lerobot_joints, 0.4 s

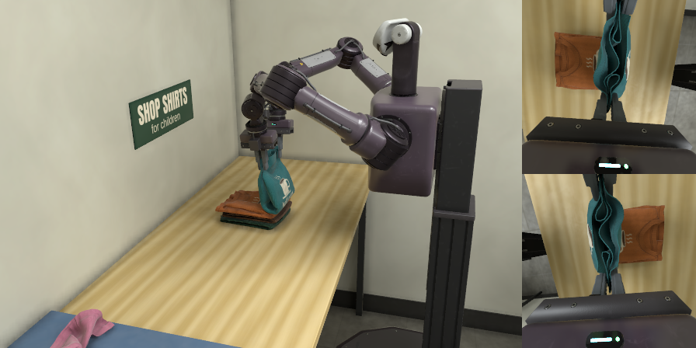R joints 128 28 -117 100 -67 37 73, 478 -80 999, -5 17 -98, 100 0 -5, 7. L joints 127 24 -115 98 -66 37 76, 479 50 1000, -5 -17 -98, -100 0 5, 7. Torso joints 651. Base. Camera -96 1478 1539, 36 -87 -35, -93 -37 -4
{"right_j1.pos": 128.5, "right_j2.pos": 28.0, "right_j3.pos": -117.1, "right_j4.pos": 100.3, "right_j5.pos": -66.8, "right_j6.pos": 37.0, "right_j7.pos": 73.5, "right_grip.pos": 7, "left_j1.pos": 127.2, "left_j2.pos": 23.8, "left_j3.pos": -115.3, "left_j4.pos": 97.9, "left_j5.pos": -65.9, "left_j6.pos": 37.3, "left_j7.pos": 76.4, "left_grip.pos": 7, "t1.pos": 650.6, "forward.pos": 0.0, "left.pos": 0.0, "turn_left.pos": 0.0}

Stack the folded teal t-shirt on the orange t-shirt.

{"right_j1.pos": 125.1, "right_j2.pos": 23.9, "right_j3.pos": -120.0, "right_j4.pos": 92.2, "right_j5.pos": -65.7, "right_j6.pos": 38.9, "right_j7.pos": 69.3, "right_grip.pos": 5, "left_j1.pos": 124.0, "left_j2.pos": 20.0, "left_j3.pos": -118.2, "left_j4.pos": 90.1, "left_j5.pos": -65.0, "left_j6.pos": 39.0, "left_j7.pos": 72.2, "left_grip.pos": 4, "t1.pos": 651.3, "forward.pos": 0.0, "left.pos": 0.1, "turn_left.pos": 0.0}
